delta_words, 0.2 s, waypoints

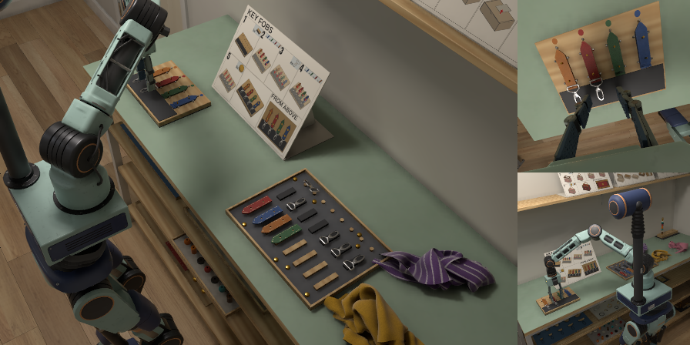R -366 1287 1650, -1 100 0, 54 0 -84, 57. Base. Camera 2211, 0 72 69, 100 0 0

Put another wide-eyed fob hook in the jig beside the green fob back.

R right 32 up 7 near 27 tipnear 1 cw 10 open 9
